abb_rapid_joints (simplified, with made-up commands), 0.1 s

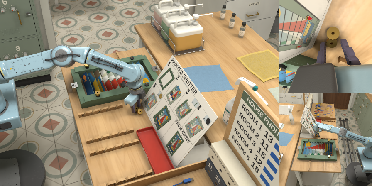R joints 8 72 -42 42 15 81 -4, 743 -263 867, 9 -11 -99, -80 -60 0, 37. Torso joints 495. Base. Camera 329 -1312 1968, 28 69 -67, 93 -36 2
MoveAbsJ [7.7,71.9,-42.0,41.6,15.1,81.2,-4.3], v10, fine, tool0;
g_MoveTo 36.9;
Set_torso [495.0];
Set_base [0.0,0.0,0.0];

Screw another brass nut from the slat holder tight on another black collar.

MoveAbsJ [7.7,72.6,-41.6,42.1,15.8,79.6,-3.9], v80, fine, tool0;
